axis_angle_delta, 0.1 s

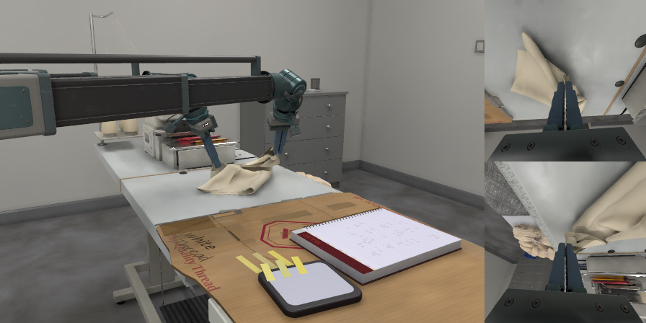R 916 239 79, 19 53 -83, -95 30 -3, 2. L 726 266 55, 37 1 -93, -3 100 0, 3. Camera 293 -759 335, 44 87 -24, 89 -45 0

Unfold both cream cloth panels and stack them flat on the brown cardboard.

right position: -0.1 0.0 2.9; rotation: -0.97 0.11 -0.22 0.1; gripper: 0.0
left position: 0.0 0.0 2.9; rotation: 0.09 0.99 0.15 0.1; gripper: 0.0
